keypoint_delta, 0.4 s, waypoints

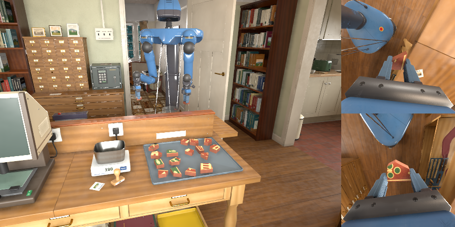R -331 546 2017, 0 100 0, 39 0 -92, 60. L 149 546 1869, 0 100 0, 43 0 -90, 33. Base. Camera 642, 0 34 94, 100 0 0

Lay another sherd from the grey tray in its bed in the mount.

R499500499505500491497500509 L500500499495500509504500491 B571416552
